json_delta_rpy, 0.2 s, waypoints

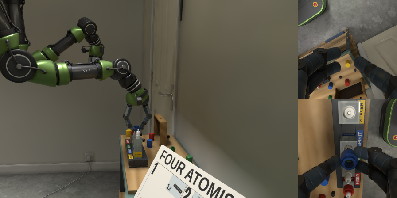R 591 -39 965, 1 0 -100, -100 -8 -1, 18, tips 0 -17 145, 12 17 146, -12 18 146. L 424 341 1141, 0 0 -100, 58 82 0, 17, tips 0 18 145, 12 -17 147, -12 -16 146. Base. Camera 466 -1089 1251, 16 97 -16, 99 -15 3

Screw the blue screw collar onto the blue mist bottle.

{"right": {"position": {"x": 0.0, "y": -0.2, "z": -12.2}, "grip": 0.02, "thumb": {"thumb_x": 0.0, "thumb_y": 3.6, "thumb_z": -1.8}, "index": {"index_x": 0.0, "index_y": -2.7, "index_z": -1.1}, "middle": {"middle_x": 0.0, "middle_y": -2.9, "middle_z": -1.2}}, "left": {"position": {"x": -0.3, "y": 0.0, "z": 0.1}, "grip": 0.14, "thumb": {"thumb_x": 0.0, "thumb_y": -0.6, "thumb_z": -0.1}, "index": {"index_x": 0.0, "index_y": 0.1, "index_z": 0.0}, "middle": {"middle_x": 0.0, "middle_y": -0.1, "middle_z": 0.0}}, "base": {"forward": -0.2, "left": 0.0, "turn_left": 0.0}}
